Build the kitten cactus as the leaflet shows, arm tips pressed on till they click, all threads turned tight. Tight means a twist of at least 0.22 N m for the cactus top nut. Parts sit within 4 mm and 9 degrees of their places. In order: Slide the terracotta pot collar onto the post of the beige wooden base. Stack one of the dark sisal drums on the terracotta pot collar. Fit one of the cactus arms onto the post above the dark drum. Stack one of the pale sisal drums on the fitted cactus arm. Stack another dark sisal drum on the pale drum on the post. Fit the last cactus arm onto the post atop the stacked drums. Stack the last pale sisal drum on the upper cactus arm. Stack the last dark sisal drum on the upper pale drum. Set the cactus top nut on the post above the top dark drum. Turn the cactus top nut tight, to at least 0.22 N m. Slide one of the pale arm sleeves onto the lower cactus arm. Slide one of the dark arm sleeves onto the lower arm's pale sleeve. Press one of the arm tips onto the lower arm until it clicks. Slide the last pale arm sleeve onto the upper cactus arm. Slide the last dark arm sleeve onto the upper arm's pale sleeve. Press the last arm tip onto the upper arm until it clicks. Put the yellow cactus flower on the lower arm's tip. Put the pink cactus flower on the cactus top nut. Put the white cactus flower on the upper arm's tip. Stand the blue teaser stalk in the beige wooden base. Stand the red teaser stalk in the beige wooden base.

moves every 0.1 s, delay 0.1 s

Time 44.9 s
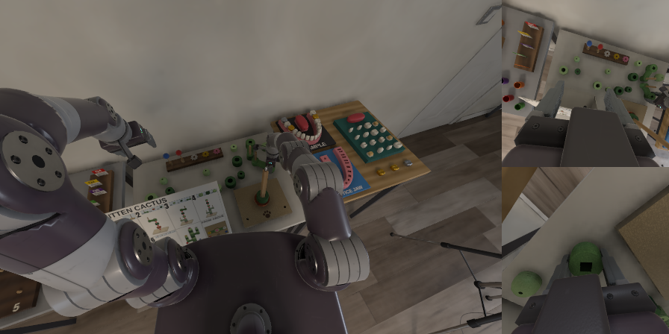C556 R525720391500600500479500402056e534618338 L411618345482591538591501541078e446531267 E496557

R500499499
hold
hold
R501499500
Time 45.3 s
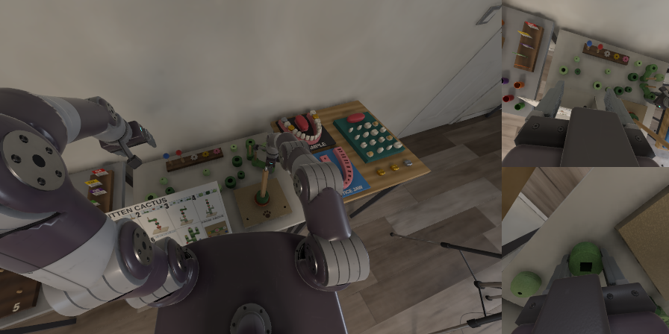C556 R525720391500600500479500402056e534619338 L411618345482591538591501541078e446531267 E496557

hold
hold
R500499500500500500522
hold
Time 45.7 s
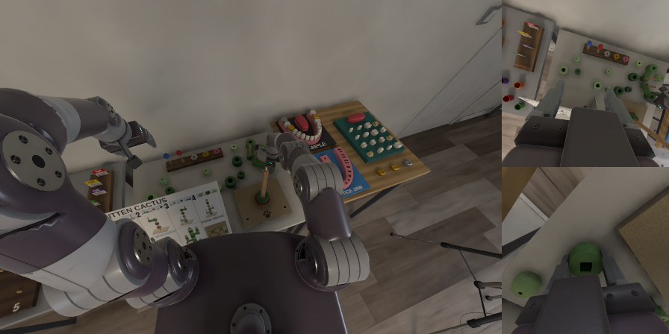C556 R525720391500600500479500402056e534619338 L411618345482591538591501541078e446531267 E496557

hold
hold
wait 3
R501487499
R501475499
